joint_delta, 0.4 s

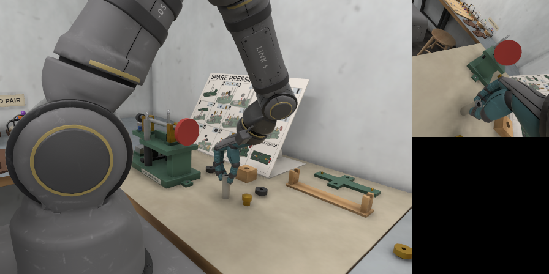R joints 17 21 21 118 41 49 -118, 401 117 871, 1 0 -100, -1 100 0, 10, tips 13 28 105, 18 51 106, 4 49 106. Torso joints 511. Base. Camera -16 -294 1117, 63 73 -25, 76 -64 3

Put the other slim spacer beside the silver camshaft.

R492477503487493522533490t500511497i499493498m500496499 B500500500
